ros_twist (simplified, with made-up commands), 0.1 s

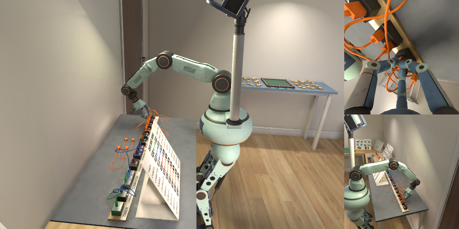R 471 -124 66, -55 -5 -84, 39 -90 -19, 5, tips 0 -15 146, 1 1 143, -13 8 146. Base. Camera 184 1525 843, 6 -91 -41, -100 -9 4

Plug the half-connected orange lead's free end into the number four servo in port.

twist: {linear: {x: 0.000, y: 0.000, z: 0.000}, angular: {x: 0.00, y: 0.00, z: 0.00}}
gripper: {position: 0.000}
thumb: {thumb_x: 0.000, thumb_y: 0.000, thumb_z: 0.000}
index: {index_x: 0.000, index_y: 0.000, index_z: 0.000}
middle: {middle_x: 0.000, middle_y: 0.000, middle_z: 0.000}
cmd_vel: {linear: {x: 0.000, y: 0.000}, angular: {z: 0.00}}
